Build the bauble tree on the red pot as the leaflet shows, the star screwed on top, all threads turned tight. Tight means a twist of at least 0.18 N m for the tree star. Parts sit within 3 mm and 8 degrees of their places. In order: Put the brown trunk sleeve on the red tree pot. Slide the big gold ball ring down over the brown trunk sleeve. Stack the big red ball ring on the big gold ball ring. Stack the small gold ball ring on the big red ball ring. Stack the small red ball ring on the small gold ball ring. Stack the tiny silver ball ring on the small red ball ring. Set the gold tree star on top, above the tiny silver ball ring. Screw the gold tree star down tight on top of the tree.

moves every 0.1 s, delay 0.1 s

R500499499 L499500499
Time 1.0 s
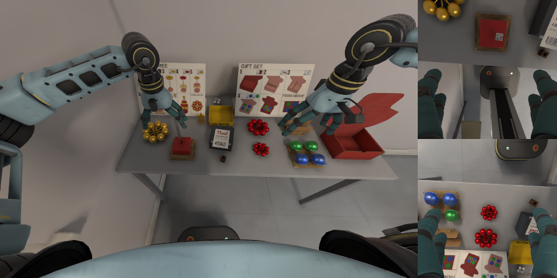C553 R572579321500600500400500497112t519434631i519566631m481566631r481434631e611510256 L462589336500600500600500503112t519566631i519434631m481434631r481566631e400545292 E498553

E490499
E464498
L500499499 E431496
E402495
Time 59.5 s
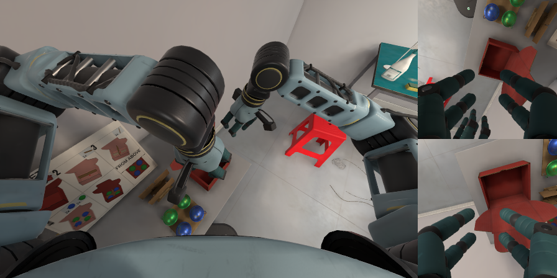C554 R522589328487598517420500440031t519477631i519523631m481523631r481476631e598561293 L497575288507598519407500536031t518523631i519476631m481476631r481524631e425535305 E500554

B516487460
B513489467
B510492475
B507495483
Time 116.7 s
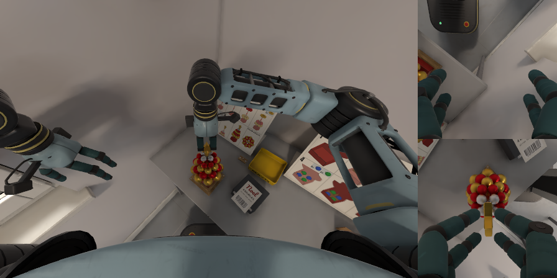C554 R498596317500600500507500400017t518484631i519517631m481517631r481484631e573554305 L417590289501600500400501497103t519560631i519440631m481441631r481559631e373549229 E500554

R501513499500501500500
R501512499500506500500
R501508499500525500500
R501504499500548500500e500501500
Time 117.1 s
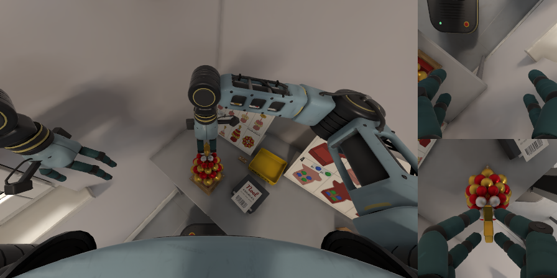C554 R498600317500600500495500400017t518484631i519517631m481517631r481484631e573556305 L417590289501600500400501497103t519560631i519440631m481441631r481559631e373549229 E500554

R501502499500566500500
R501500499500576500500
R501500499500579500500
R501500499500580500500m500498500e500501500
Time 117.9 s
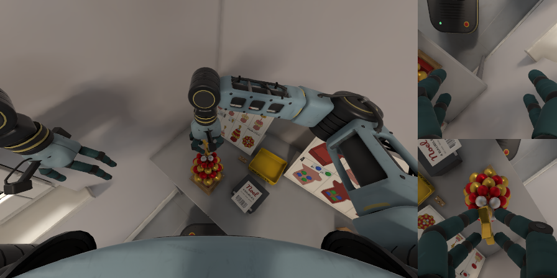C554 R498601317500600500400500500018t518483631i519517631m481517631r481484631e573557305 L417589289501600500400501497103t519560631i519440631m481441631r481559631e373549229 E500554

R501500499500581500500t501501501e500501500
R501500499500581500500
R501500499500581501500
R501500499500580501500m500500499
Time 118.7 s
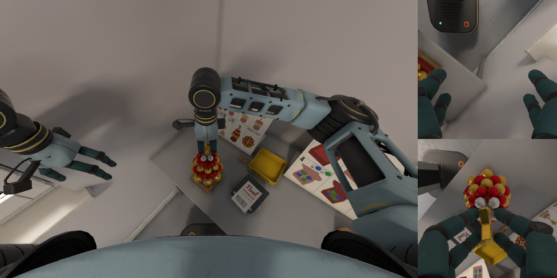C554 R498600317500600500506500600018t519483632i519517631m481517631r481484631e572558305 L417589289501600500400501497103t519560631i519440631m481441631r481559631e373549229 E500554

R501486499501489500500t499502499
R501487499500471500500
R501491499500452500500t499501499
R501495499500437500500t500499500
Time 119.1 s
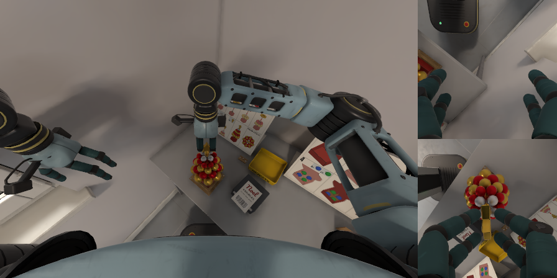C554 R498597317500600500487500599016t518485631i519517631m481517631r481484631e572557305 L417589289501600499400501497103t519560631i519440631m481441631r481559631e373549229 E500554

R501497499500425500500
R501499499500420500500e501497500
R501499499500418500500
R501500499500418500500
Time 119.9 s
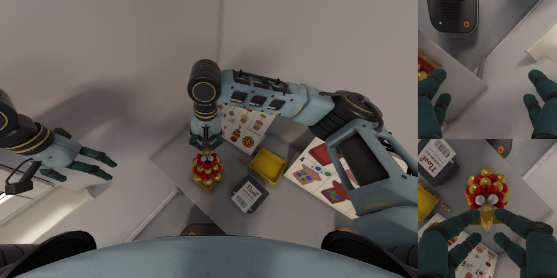C554 R498597317500600500403500476017t518484631i519517631m481517631r481484631e572556305 L417590289501600500400501497103t519560631i519440631m481441631r481559631e373549229 E500554

R501499499501417500500
R501499498500417500500
R501499498500417500500
R501500499500421500500
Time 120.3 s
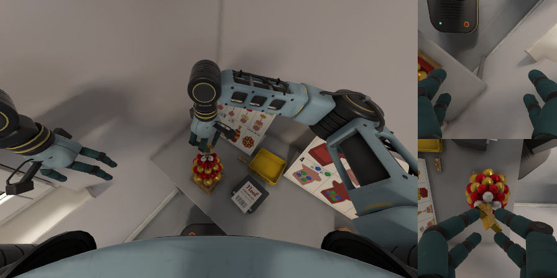C554 R498597317500600500457500410017t518484631i519517631m481517631r481484631e572556305 L417590289501600500400501497103t519560631i519440631m481441631r481559631e373549229 E500554

R501500499500442500500
R501500499501466500500
R501499499501485500500
hold
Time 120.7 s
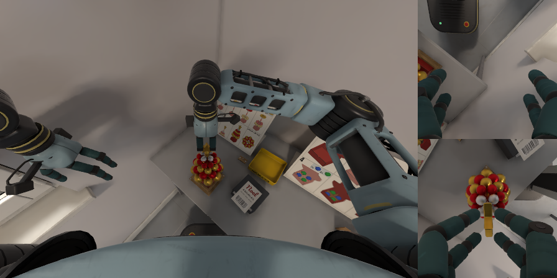C554 R498597317500600500506500400017t518484631i519517631m481517631r481484631e572556305 L417590289501600500400501497103t519560631i519440631m481441631r481559631e373549229 E500554

hold
hold
R501505499
R501510499
R501513498500501500500
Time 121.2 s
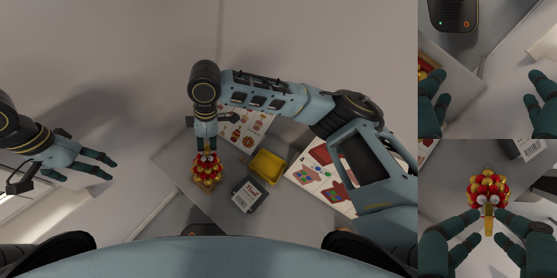C554 R498597317500600500507500400017t518484631i519517631m481517631r481484631e572556305 L417590289501600500400501497103t519560631i519440631m481441631r481559631e373549229 E500554

R502512498500506500500
R502509499500526500500e501502500
R502505499500548500500e501501500
R501502499500566500500e501502500
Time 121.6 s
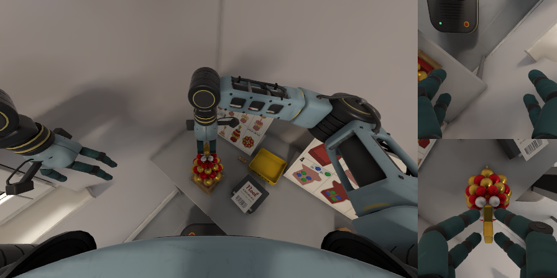C554 R498601317500600500495500400017t518484631i519517631m481517631r481484631e573557305 L417590289501600500400501497103t519560631i519440631m481441631r481559631e373549229 E500554

R501500499500575501500
R500500499500579501500
R501500499500580501500m500498500
R501500499500580500500e499502500
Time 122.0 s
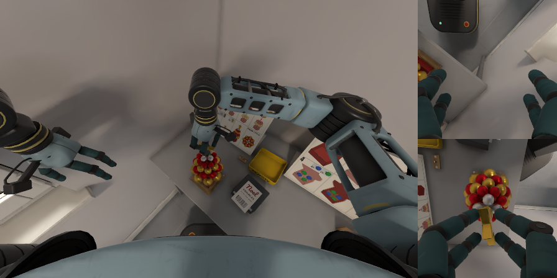C554 R498601317500600500426500432018t518483631i519517631m481518631r481484631e573558305 L417589289501600500400501497103t519560631i519440631m481441631r481559631e373549229 E500554

R501500499500580500500m500498499
R501500499500580500500
R501500499500581500500m500498499
R501500499500581501500
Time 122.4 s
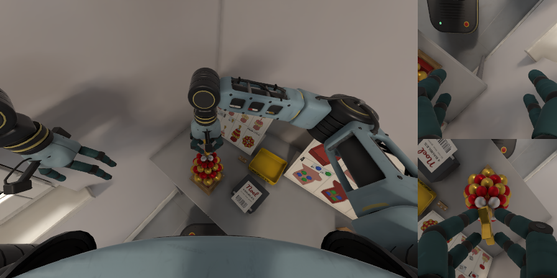C554 R498601317500600500402500521018t518483631i519517631m481517631r481484631e572559305 L417589289501600500400501497103t519560631i519440631m481441631r481559631e373549229 E500554

R501500499500581501500e499502500
R501500499500580501500
R501500499500580501500t501502500m500499500e501498500
R501499499500580500500m500501500e500491501
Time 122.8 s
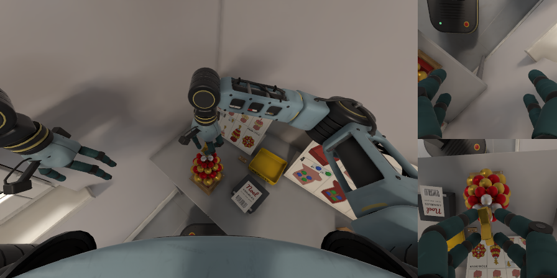C554 R498601317500600500452500587018t518482631i519517631m481516631r481484631e572559305 L417589289501600500400501497103t519560631i519440631m481441631r481559631e373549229 E500554

R501499499500575500500
R501494499500549500500m500501500
R501489499500518500500
R501486499500490500500t500502500
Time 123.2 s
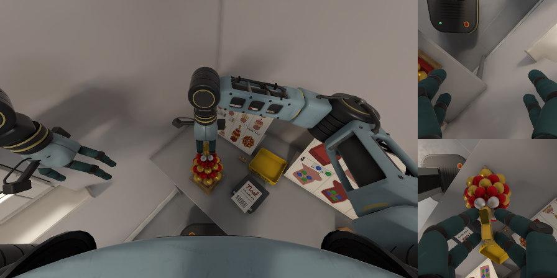C554 R498600317500600500510500600018t519483631i519517631m481517631r481484631e572557305 L417589289501600500400501497103t519560631i519440631m481441631r481559631e373549229 E500554

R501487499500471500500
R501491499500452500500t499501500
R501495499500436500500t499499500e501495500
R501498499500425500500e502494500
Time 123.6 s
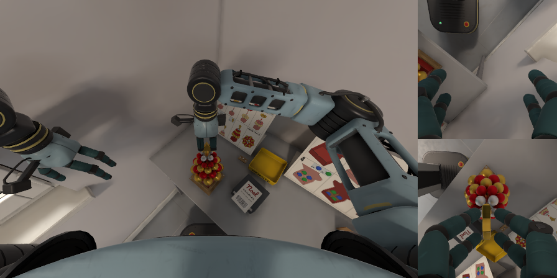C554 R498596317500600500479500598016t519485631i519517631m481517631r481484631e572555305 L417589289501600500400501497103t519560631i519440631m481441631r481559631e373548229 E500554

R501499499500420500500
R501499499500418500500
R501499499500418500500
R501499499500417500500
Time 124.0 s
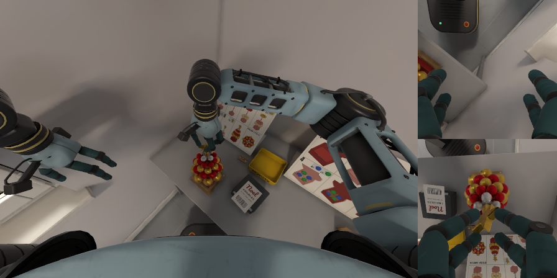C554 R498596317500600500413500550017t518483631i519517631m481517631r481484631e572554305 L417589289501600500400501497103t519560631i519440631m481441631r481559631e373549229 E500554

R501500499500417500500
R501500499500417500500
R501500499500417500500e501498500
R501499499500417500500
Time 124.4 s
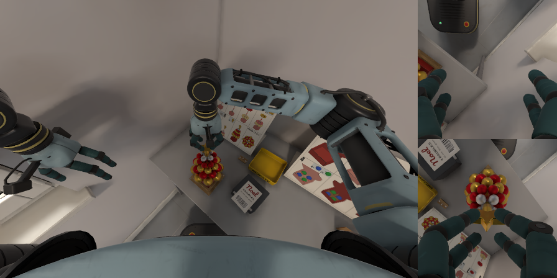C554 R498596317500600500406500465017t518483631i519517631m481517631r481484631e572555305 L417589289501600500400501497103t519560631i519440631m481441631r481559631e373549229 E500554

R501499499500417500500
R501499499500417500500
R501500499501422500500
R501500499501442500500
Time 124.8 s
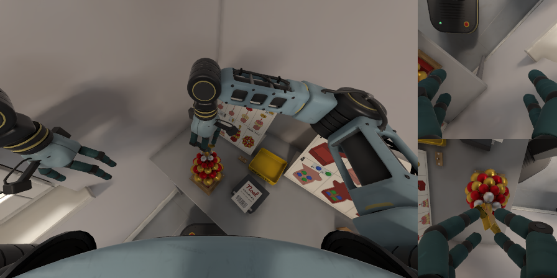C554 R498596317500600500467500406017t518483631i519517631m481517631r481484631e572554305 L417589289501600500400501497103t519560631i519440631m481441631r481559631e373549229 E500554

R501500498501465500500
hold
R501499498500495500500
hold
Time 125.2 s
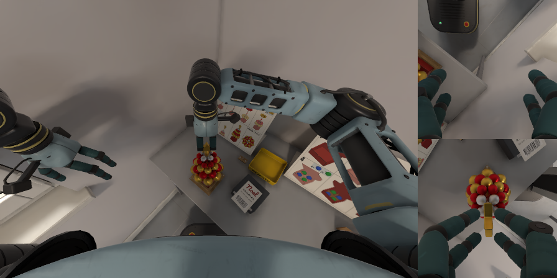C554 R498596317500600500507500400017t518483631i519517631m481517631r481484631e572555305 L417589289501600500400501497103t519560631i519440631m481441631r481559631e373549229 E500554

hold
hold
hold
R502500499
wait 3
R502504499e500499500
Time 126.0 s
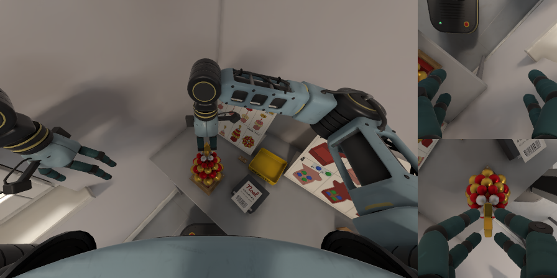C554 R498596317500600500507500400017t518483631i519517631m481517631r481484631e572555305 L417589289501600500400501497103t519560631i519440631m481441631r481559631e373549229 E500554

R501509499e500500500
R501513499500501500500
R501512499500505500500
R501509499500525500500
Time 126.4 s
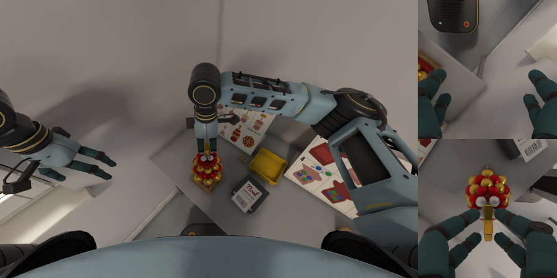C554 R498599317500600500506500400017t518483631i519517631m481517631r481484631e573555305 L417589289501600500400501497103t519560631i519440631m481441631r481559631e373549229 E500554

R502505499500548500500
R501502499500566500500
R501500499500575500500m500499500
R501500499500579500500
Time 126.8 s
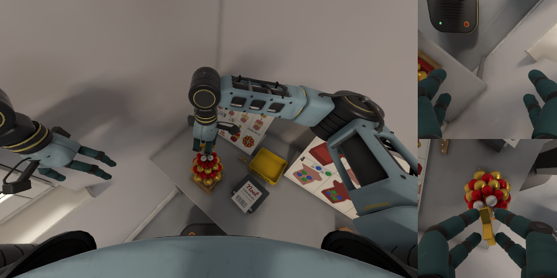C554 R498600317500600500451500413017t518483631i519517631m481518631r481484631e573556305 L417589289501600500400501497103t519560631i519440631m481441631r481559631e373549229 E500554

R501500499500580500500m500498500e499501500
R501500499500581500500
R501500499500580500500
R501500499500580500500t501500499m500498500
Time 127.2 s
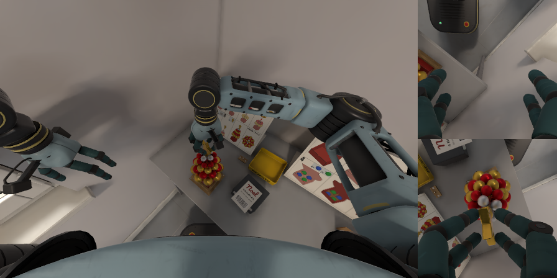C554 R498601317500600500402500479018t518483631i519517631m481518631r481484631e573557305 L417589289501600500400501497103t519560631i519440631m481441631r481559631e373549229 E500554

R501500499501580500500m500498500
R501500499501581500500m500498500
R501500499501581500500t500501500e499502500
R501499499500581501500
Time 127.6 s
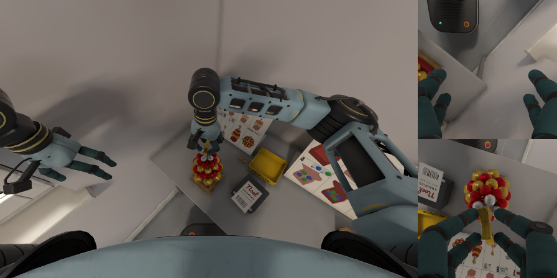C554 R498601317501600500420500560018t519482631i519517631m481517631r481484631e572559305 L417589289501600499400501497103t519560631i519440631m481441631r481559631e373549229 E500554

R501499499500580501500t500502500
R501500499500580501500
R501499499500575500500t500502499m500499499
R501495499500549500500m500500499e501499500
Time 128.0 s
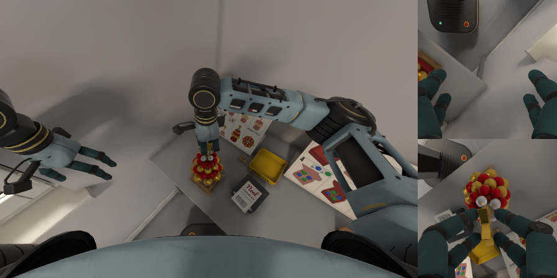C554 R498601317500600500491500600018t519483631i519517631m481516631r481484631e572560305 L417589289501600500400501497103t519560631i519440631m481441631r481559631e373549229 E500554

R501489499500518500500e502488501
R501486499501489500500t499502500m500501500e501479502
R501487499500471500500e503482501
R501491499500452500500t499501500e501486501
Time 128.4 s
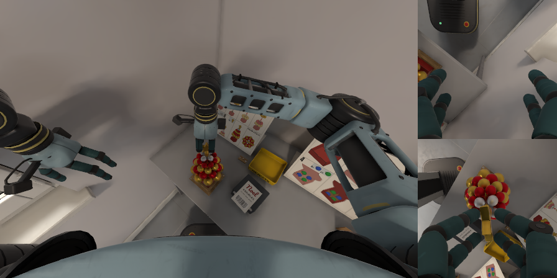C554 R498598317500600500499500600016t518484631i519517631m481517631r481484631e572556305 L417589289501600499400501497103t519560631i519440631m481441631r481559631e373549229 E500554

R501494499500437500500t500499500
R502498499500426500500
R501498499500420500500
R501499499500418500500
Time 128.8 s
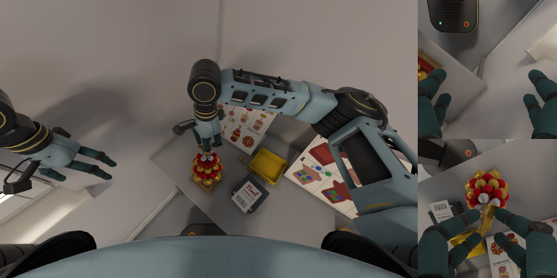C554 R498596317500600500434500575017t518484631i519517631m481517631r481484631e573554305 L417589289501600500400501497103t519560631i519440631m481441631r481559631e373548229 E500554

R501500499500417500500
R501500499500417500500e501497500
R501500499500417500500
R501499499500417500500
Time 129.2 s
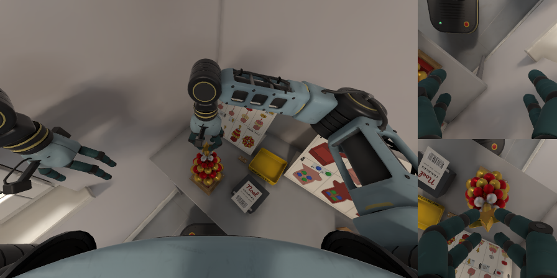C554 R498596317500600500400500498017t518483631i519517631m481517631r481484631e573554305 L417589289501600500400501497103t519560631i519440631m481441631r481559631e373549229 E500554

R501500499500417500500
R501499499500417500500
R501500498501417500500
R501499498501417500500e500498500
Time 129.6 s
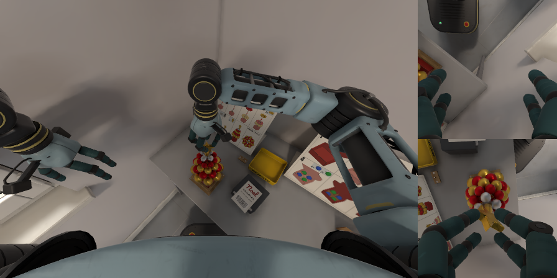C554 R498596317500600500438500421017t518483631i519517631m481517631r481484631e573554305 L417589289501600500400501497103t519560631i519440631m481441631r481559631e373549229 E500554

R501500498501421500500
R501499499500442500500
R501500499500466500500
R501500499500485500500
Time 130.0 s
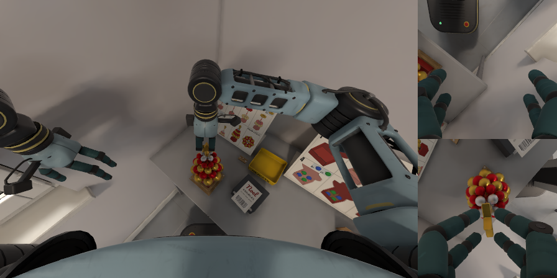C554 R498597317500600500502500400017t518483631i519517631m481517631r481484631e573554305 L417589289501600500400501497103t519560631i519440631m481441631r481559631e373549229 E500554

hold
hold
hold
R501504499
R501509499
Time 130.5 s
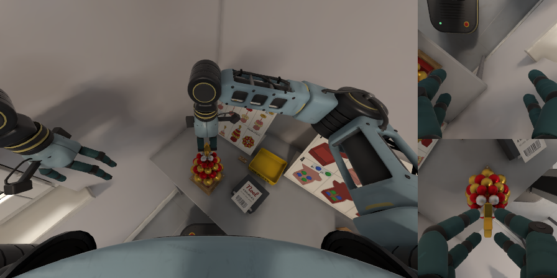C554 R498597317500600500507500400017t518483631i519517631m481517631r481484631e573554305 L417589289501600500400501497103t519560631i519440631m481441631r481559631e373549229 E500554

R501513499500501500500
R501512499500506500500
R502508499500526500500
R502505499500548500500
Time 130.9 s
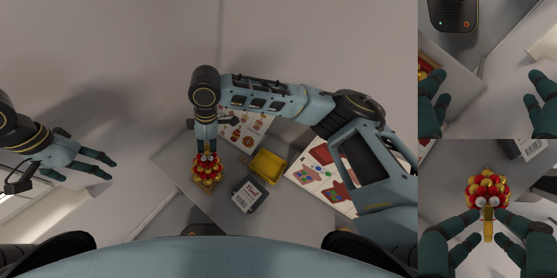C554 R498600317500600500504500400017t518483631i519517631m481517631r481484631e573556305 L417589289501600500400501497103t519560631i519440631m481441631r481559631e373548229 E500554

R502502499500566500500e500501500
R501501499500575500500
R501500499500579500500m500499500
R501500499500580500500m500498500
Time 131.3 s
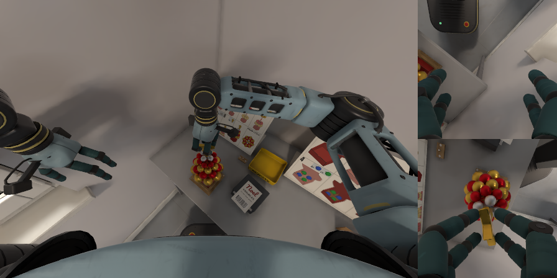C554 R498601317500600500434500425017t518483631i519517631m481518631r481484631e573556305 L417589289501600500400501497103t519560631i519440631m481441631r481559631e373549229 E500554

R501500499500580500500
R501500499500580500500
R501500499500580500500t501500501e499501500
R501500499500581500500
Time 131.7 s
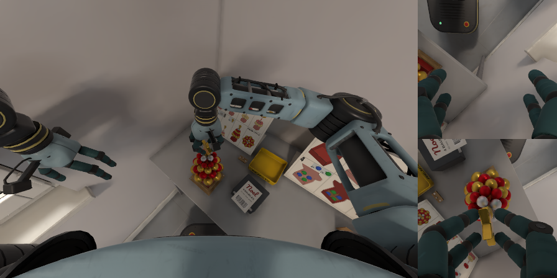C554 R498601317500600500401500489018t518483631i519517631m481518631r481484631e573558305 L417589289501600500400501497103t519560631i519440631m481441631r481559631e373548229 E500554

R501500499500581500500m500498499
R501500499500581501500t500501500
R501500499501580501500
R501500499501580500500e499503500
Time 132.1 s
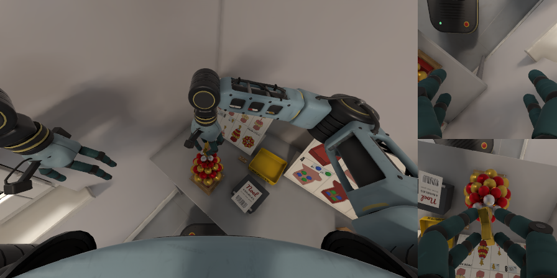C554 R498601317500600500427500568018t519482632i519517631m481517631r481484631e573559305 L417589289501600500400501497103t519560631i519440631m481441631r481559631e373549229 E500554

R501499499500580500500t500502499
R501499499500575500500
R501494499500549500500
R501489499500518500500
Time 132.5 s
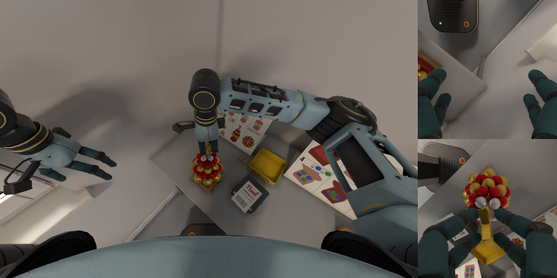C554 R498601317500600500500500600018t519483631i519517631m481516631r481484631e572560305 L417589289501600500400501497103t519560631i519440631m481441631r481559631e373549229 E500554

R501486499500490500500t499502499m500500501e501489501
R501487499500471500500e503481501
R501491499500452500500m500501500e503482501
R501495499500437500500t500499500e501486501
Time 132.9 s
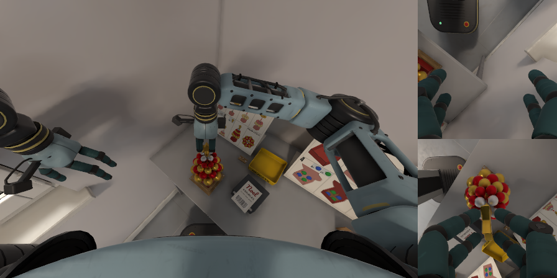C554 R498598317500600500494500600016t518484631i519517631m481516631r481484631e572556305 L417590289501600499400501497103t519560631i519440631m481441631r481559631e373548229 E500554

R501497499500425500500e502494500
R501498499500420500500
R501499499500418500500
R501500499500418500500
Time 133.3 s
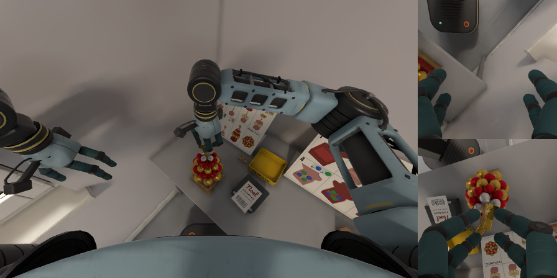C554 R498597317500600500419500559017t518483631i519517631m481517631r481484631e573554305 L417590289501600499400501497103t519560631i519440631m481441631r481559631e373549229 E500554

R501500499500417500500
R501500499500417500500e501499500
R501500499500417500500
R501499499500417500500
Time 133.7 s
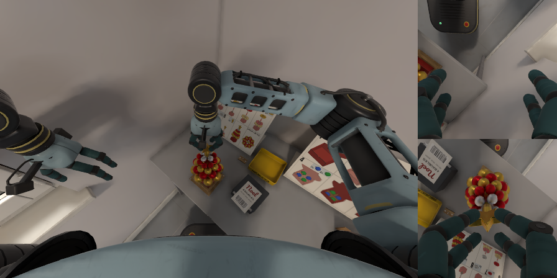C554 R498597317500600500403500476017t518483631i519517631m481517631r481484631e573554305 L417590289501600500400501497103t519560631i519440631m481441631r481559631e373549229 E500554

R501499499500417500500
R501499499500417500500
R501500499501417500500e501498500
R501500499501421500500
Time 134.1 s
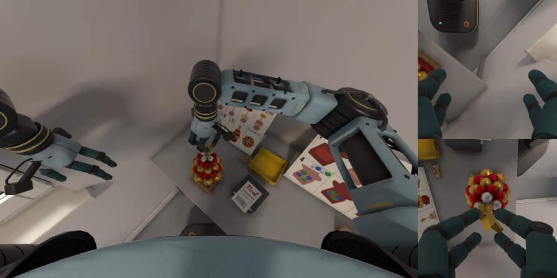C554 R498597317500600500447500415017t518483631i519517631m481517631r481484631e573554305 L417590289501600500400501497103t519560631i519440631m481441631r481559631e373549229 E500554

R501500499501442500500
R501499498500465500500
R501499498500485500500
hold
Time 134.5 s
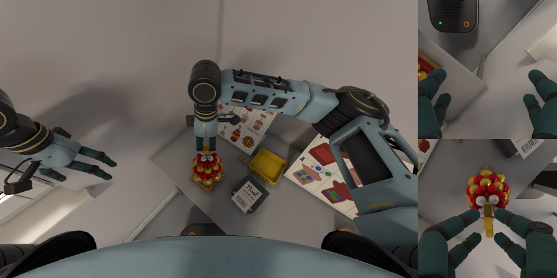C554 R498597317500600500504500400017t518483631i519517631m481517631r481484631e573554305 L417589289501600500400501497103t519560631i519440631m481441631r481559631e373549229 E500554

hold
hold
R502505499
R502510499
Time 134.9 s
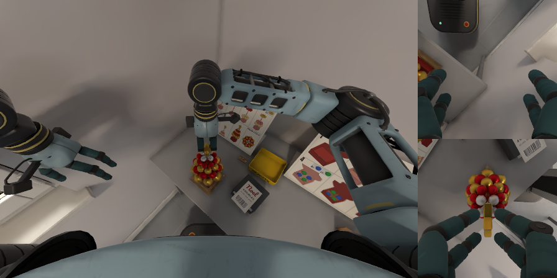C554 R498597317500600500507500400017t518483631i519517631m481517631r481484631e573554305 L417589289501600500400501497103t519560631i519440631m481441631r481559631e373549229 E500554

R501513499500501500500
R501512499500506500500
R501509499500525500500
R501505499500548500500
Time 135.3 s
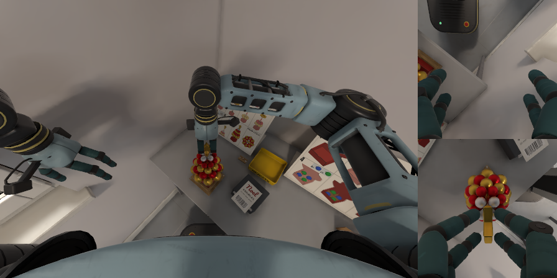C554 R498601317500600500500500400017t518483631i519517631m481517631r481484631e573556305 L417589289501600500400501497103t519560631i519440631m481441631r481559631e373549229 E500554

R501502499500566500500e500501500
R501500499500576500500
R501500499500579500500m500499500
R501500499500580500500m500498500
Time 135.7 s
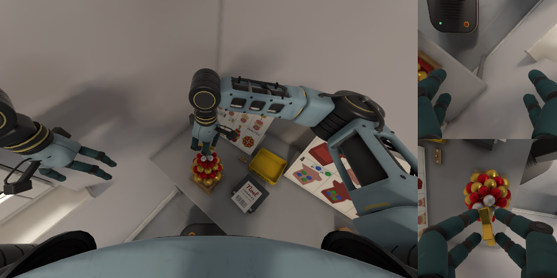C554 R498601317500600500434500425017t518483631i519517631m481518631r481484631e573556305 L417589289501600500400501497103t519560631i519440631m481441631r481559631e373549229 E500554

R501500499500580500500
R501500499500580500500t501500501e500501500
R501500499500580500500m500498500
R501500499500580500500
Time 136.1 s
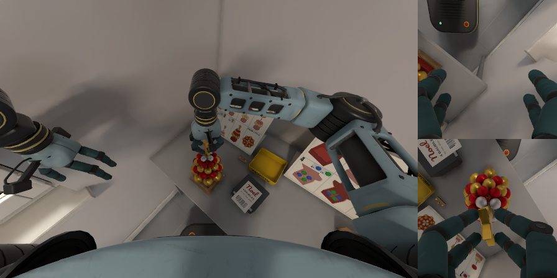C554 R498601317500600500401500511018t519482632i519517631m481517631r481484631e573557305 L417589289501600500400501497103t519560631i519440631m481441631r481559631e373548229 E500554

R501500499500581500500t500501500
R501500499500581501500
R501500499501581501500t500502499e499502500
R501500499501580501500
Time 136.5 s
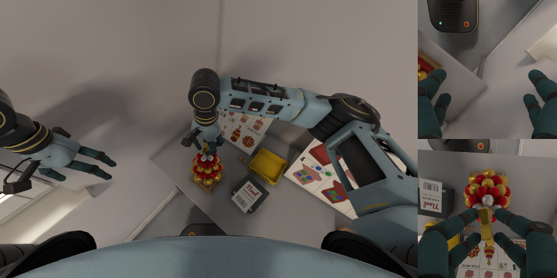C554 R498601317500600500443500582018t519483632i519517631m481517631r481484631e573558305 L417589289501600500400501497103t519560631i519440631m481441631r481559631e373548229 E500554

R501500499500580500500t500502499
R501499499500575500500
R501494499500549500500m500501500
R501489499500518500500
